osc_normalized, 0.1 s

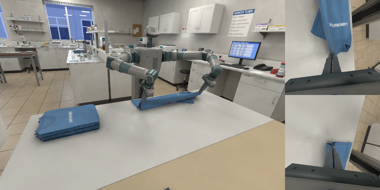R 584 -309 93, -46 1 -89, -89 -1 46, 4. L 580 316 92, -45 -1 -89, -89 0 45, 3. Base. Camera 1477 -746 555, -83 40 -38, 42 91 4

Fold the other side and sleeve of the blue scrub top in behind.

[0.049, 0.002, -0.027, 0.000, 0.000, 0.000, 0.94, 0.052, 0.005, -0.022, 0.000, 0.000, 0.000, 0.94, 0.000, 0.000, 0.000]
